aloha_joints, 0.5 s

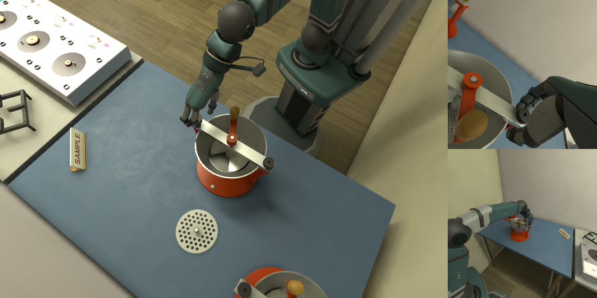R joints -10 12 87 43 0, 629 121 192, 0 0 -100, 98 18 0, 38, tips 15 23 124, 22 71 126, 5 80 127. Torso joints 474. Camera 799 432 741, -26 -34 -90, -82 57 3
[-0.182, 0.218, 1.514, 0.758, -0.003, 0.39, 0.015, 0.023, 0.124, 0.022, 0.071, 0.126, 0.005, 0.080, 0.127, 0.474]

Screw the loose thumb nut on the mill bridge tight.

[-0.177, 0.288, 1.411, 0.818, -0.220, 0.31, 0.015, 0.023, 0.124, 0.020, 0.068, 0.125, 0.004, 0.069, 0.125, 0.474]
